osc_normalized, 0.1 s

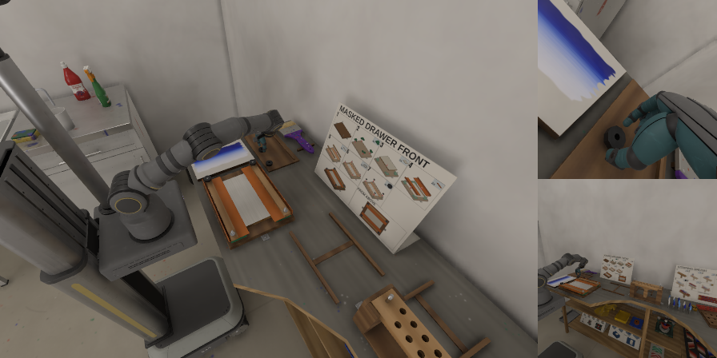R 566 197 34, 0 0 -100, 0 100 0, 23, tips 12 14 104, 13 65 106, 5 36 62. Base. Camera 233 -615 703, 28 65 -71, 89 -45 -5

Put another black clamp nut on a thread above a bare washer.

[0.003, -0.004, -0.004, 0.000, 0.000, 0.000, 0.42, 0.000, 0.000, 0.000, 0.000, 0.000, 0.000, 0.000, 0.000, 0.000, 0.000, 0.000, 0.000]
